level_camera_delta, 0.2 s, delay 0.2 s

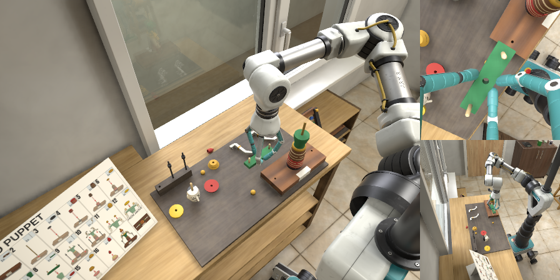R 111 739 544, -1 100 0, 62 1 -79, 21, tips 0 -24 199, 9 10 197, -9 10 197. Base. Camera 950, -5 76 65, 100 7 0

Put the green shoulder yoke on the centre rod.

R596407533499501499485t500512497i498492498m502493498 B500500500
